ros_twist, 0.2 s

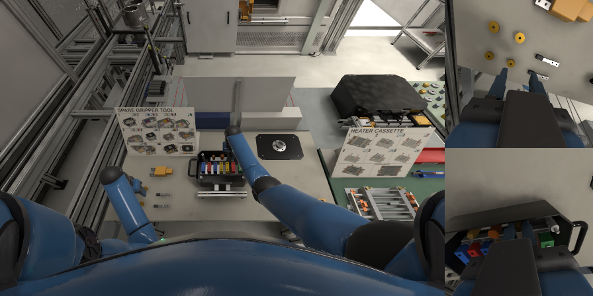R 566 -50 62, 0 0 -100, 0 -100 0, 16. L 335 399 113, 0 0 -100, 17 -98 0, 48. Base. Head 0 58. Camera 95 0 907, 53 0 -85, 0 -100 0

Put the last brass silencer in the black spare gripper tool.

right_twist: {linear: {x: -0.002, y: 0.000, z: -0.029}, angular: {x: 0.00, y: 0.00, z: 0.00}}
right_gripper: {position: 0.007}
left_twist: {linear: {x: 0.000, y: 0.000, z: 0.000}, angular: {x: 0.00, y: 0.00, z: 0.00}}
left_gripper: {position: 0.048}
cmd_vel: {linear: {x: 0.000, y: 0.000}, angular: {z: 0.00}}
head: {pan: 0.00, tilt: 0.00}
